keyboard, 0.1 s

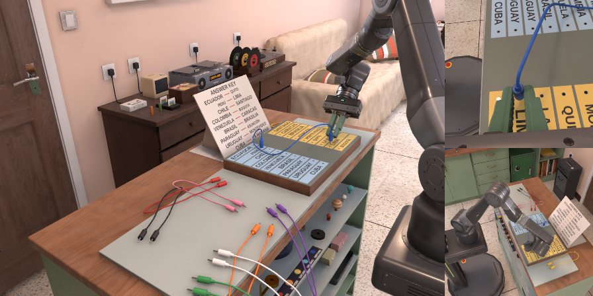R 328 473 1087, -43 71 -56, -79 0 61, 11. Base. Camera 562, -2 43 90, 100 4 0

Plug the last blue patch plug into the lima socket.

> d1 f1 s1 x11
